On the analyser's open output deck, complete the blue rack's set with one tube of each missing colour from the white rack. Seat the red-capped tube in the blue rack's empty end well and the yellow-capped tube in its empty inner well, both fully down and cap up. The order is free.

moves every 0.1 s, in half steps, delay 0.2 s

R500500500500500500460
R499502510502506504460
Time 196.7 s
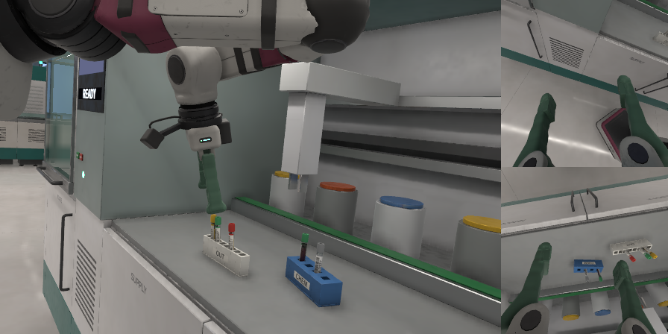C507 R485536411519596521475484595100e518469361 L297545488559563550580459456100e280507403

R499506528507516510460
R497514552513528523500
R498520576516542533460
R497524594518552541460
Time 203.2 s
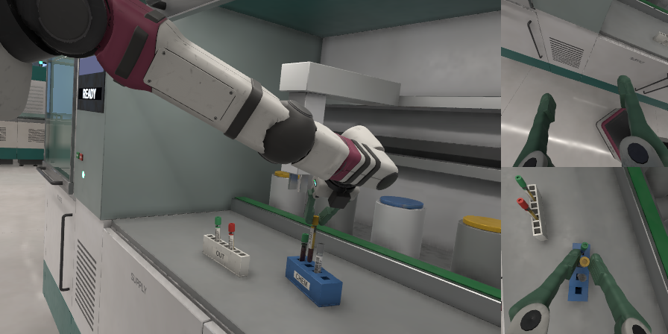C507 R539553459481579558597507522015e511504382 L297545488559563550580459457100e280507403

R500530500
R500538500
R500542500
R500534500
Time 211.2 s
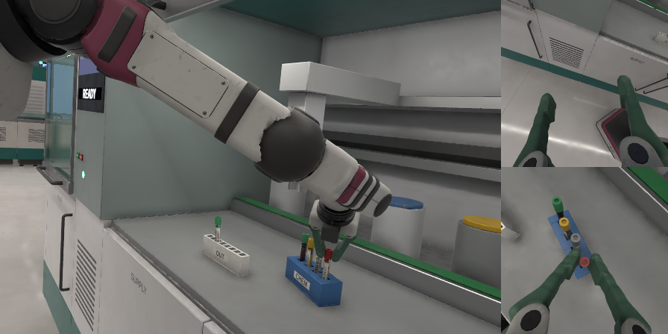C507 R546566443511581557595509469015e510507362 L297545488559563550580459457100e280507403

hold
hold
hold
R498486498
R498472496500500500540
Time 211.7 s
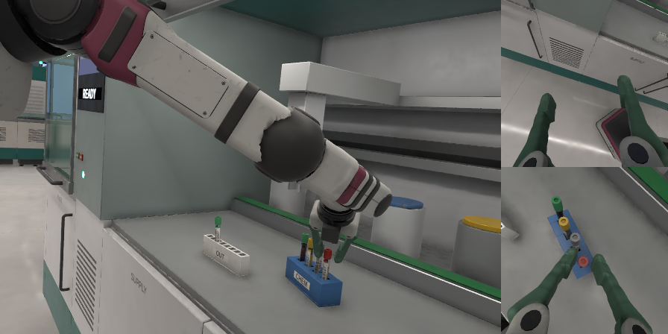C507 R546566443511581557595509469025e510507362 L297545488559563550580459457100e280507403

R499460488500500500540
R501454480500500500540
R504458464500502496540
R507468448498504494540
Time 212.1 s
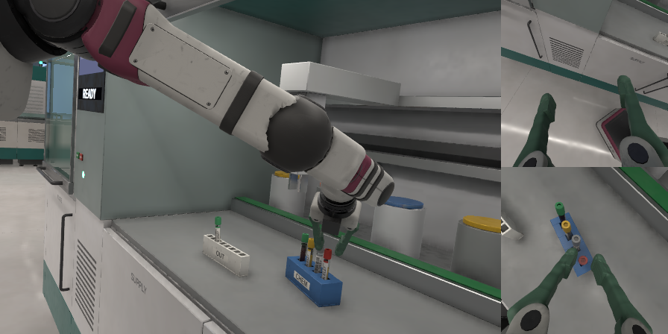C507 R546561442512581557595508469025e512502359 L297545488559563550580459457100e280507403

R509480436496506492540
R511490432496506492540
R509496446498504494540
R508498466498504496540
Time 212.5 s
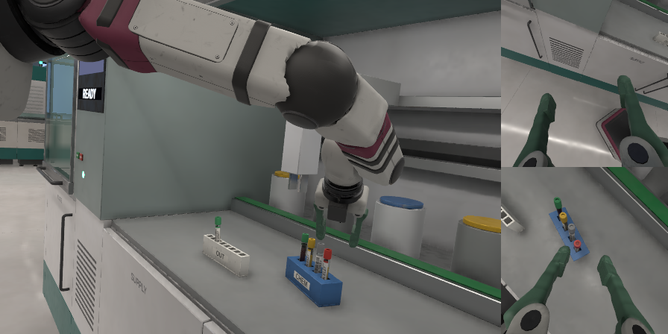C507 R547554431517582555594503466052e515489350 L297545488559563550580459456100e280507403

R505500484
hold
hold
hold
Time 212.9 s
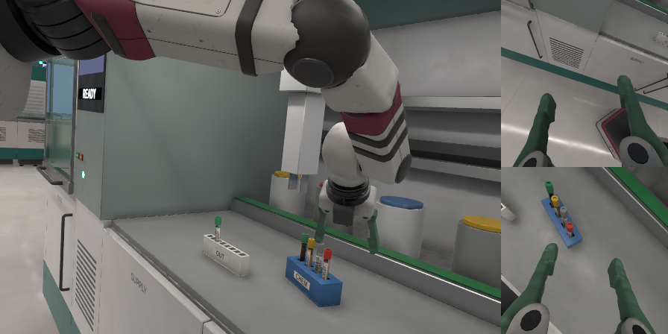C507 R548553423521582554593500463087e515480345 L297545488559563550580459456100e280507403

hold
hold
hold
hold
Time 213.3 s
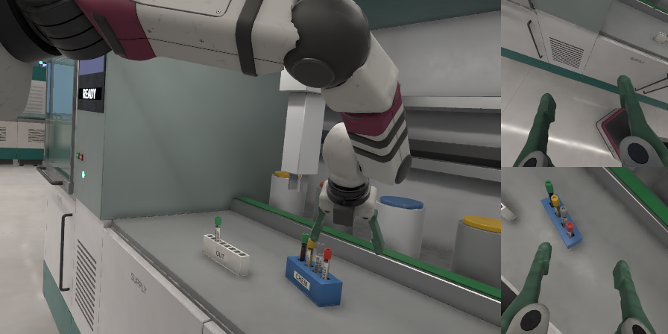C507 R549553423521582554593500463100e515481345 L297545488559563550580459457100e280507403

hold
hold
hold
hold
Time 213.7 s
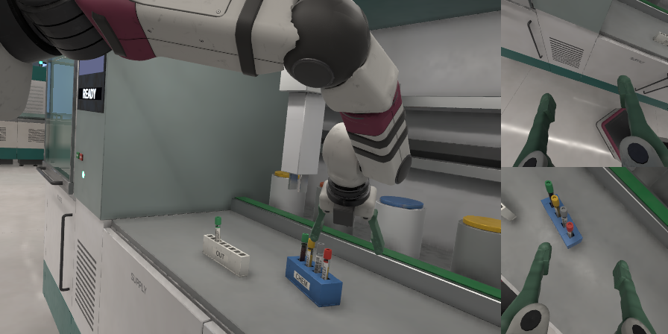C507 R549553423521582554593500463100e515481345 L297545488559563550580459457100e280507403

hold
hold
hold
hold
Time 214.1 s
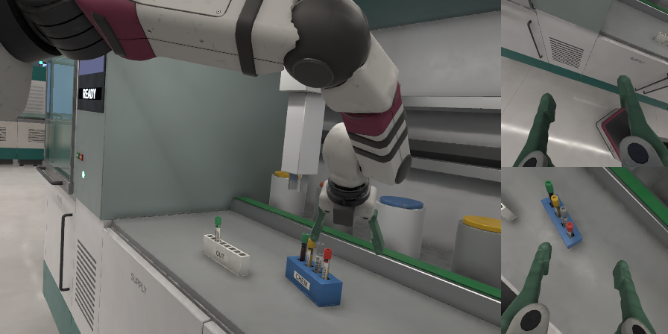C507 R549553423521582554593500463100e515481345 L297545488559563550580459457100e280507403

done
